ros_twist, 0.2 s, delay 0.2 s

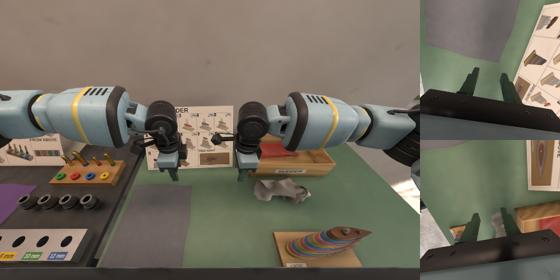R 433 -101 186, 0 0 -100, 100 2 0, 44. L 434 112 189, 1 0 -100, 100 1 1, 44. Base. Head 0 43. Camera 159 0 588, 73 0 -68, 0 -100 0

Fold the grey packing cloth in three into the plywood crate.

right_twist: {linear: {x: 0.000, y: 0.000, z: 0.000}, angular: {x: 0.00, y: 0.00, z: 0.00}}
right_gripper: {position: 0.043}
left_twist: {linear: {x: 0.000, y: 0.000, z: 0.000}, angular: {x: 0.00, y: 0.00, z: 0.00}}
left_gripper: {position: 0.044}
cmd_vel: {linear: {x: -0.009, y: 0.034}, angular: {z: 0.00}}
head: {pan: 0.00, tilt: 0.00}
